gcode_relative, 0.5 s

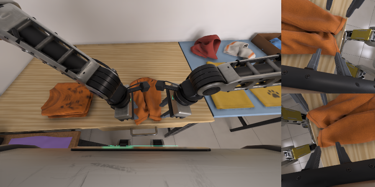R 259 -95 856, 1 31 -95, 100 -1 0, 40. L 253 24 855, 2 -31 -95, -100 -7 0, 38. Base. Head 0 58. Camera 109 0 1232, 53 0 -85, 0 -100 0

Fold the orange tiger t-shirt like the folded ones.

T1 G91 G1 X-1.5 Y8.0 Z-30.8 A0.3 B0.1 C-2.6 S37.1
T2 G91 G1 X-4.3 Y-6.6 Z-30.8 A0.1 B-0.3 C9.4 S37.9
